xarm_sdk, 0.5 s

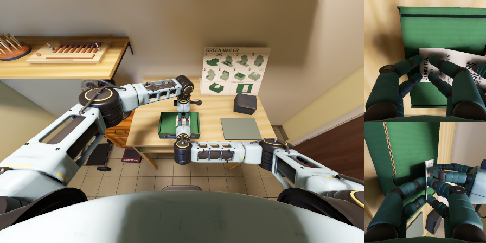R 440 -7 972, 82 -2 -57, 57 0 82, 0, tips 19 -3 130, 19 7 131, -19 6 130, -19 -4 128. L 521 -6 949, 0 0 -100, -100 1 0, 9, tips 18 13 130, 19 -13 130, -19 -13 130, -19 13 130. Base. Head 0 58. Camera 121 0 1525, 53 0 -85, 0 -100 0
right.set_servo_cartesian([440.0, -6.6, 972.0, 125.0, 0.5, 88.9])
right.set_gripper_position(0)
right.move_thumb(18.6, -3.2, 129.9)
right.move_index(18.6, 6.8, 130.5)
right.move_middle(-18.6, 6.5, 130.3)
right.move_ring(-18.6, -4.0, 128.3)
left.set_servo_cartesian([520.7, -6.0, 949.2, 180.0, -0.1, -90.7])
left.set_gripper_position(72)
left.move_thumb(18.3, 13.2, 129.9)
left.move_index(18.6, -12.5, 130.1)
left.move_middle(-18.6, -13.1, 130.1)
left.move_ring(-18.6, 12.7, 129.7)
base.move(0.0, 0.0, 0.0)
head.move(0.1, 57.9)

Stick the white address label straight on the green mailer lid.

right.set_servo_cartesian([439.8, -6.4, 972.4, 125.1, 0.5, 88.9])
right.move_thumb(18.6, 15.0, 119.3)
right.move_index(18.6, -23.1, 110.6)
right.move_middle(-18.6, -19.5, 113.3)
right.move_ring(-18.6, 17.3, 113.7)
left.set_servo_cartesian([521.0, -5.3, 942.7, 179.9, 0.2, -90.6])
left.set_gripper_position(151)
left.move_thumb(19.3, 18.4, 132.4)
left.move_index(18.6, -18.7, 131.9)
left.move_middle(-18.6, -17.1, 132.0)
left.move_ring(-18.6, 17.7, 131.7)
base.move(0.0, -0.1, 0.0)
